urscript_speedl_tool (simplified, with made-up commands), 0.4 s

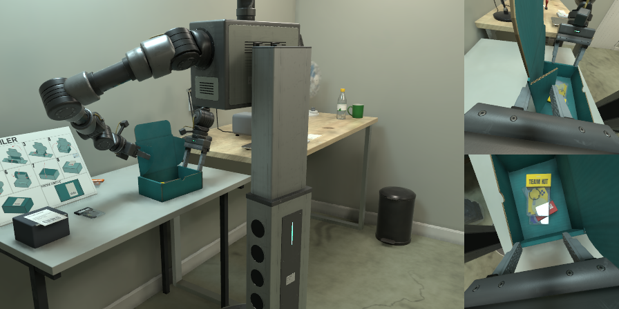R -171 481 1694, -23 94 -25, -74 0 67, 82. L -357 412 1612, 56 50 67, 74 7 -67, 35. Base. Camera 568, 0 25 97, 100 0 0

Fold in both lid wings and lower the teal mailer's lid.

right: speedl(in_tool([0.000, 0.000, 0.000, 0.00, 0.00, 0.00]), a=5)
right: rq_move(66)
left: speedl(in_tool([0.001, 0.016, 0.000, 0.01, 0.01, 0.03]), a=5)
left: rq_move(180)
set_base([0.000, 0.000, 0.000])
